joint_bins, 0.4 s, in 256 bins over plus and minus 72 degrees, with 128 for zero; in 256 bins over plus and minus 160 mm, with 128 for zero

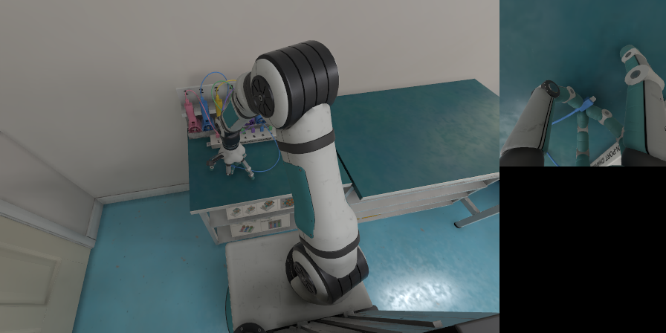R joints -19 30 114 0 36 44, 514 158 19, 0 -1 -100, 91 -41 0, 11, tips 0 -13 132, 89 -29 145, 7 12 132, -8 11 132, -90 -29 145. Torso joints 622. Base. Head -10 56. Camera 13 176 756, 55 -10 -83, -17 -99 0

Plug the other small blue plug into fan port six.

128 131 128 128 125 126 0 128 129 128 128 128 128 129 127 128 129 127 128 128 128 128 128 128 128 128 128 128
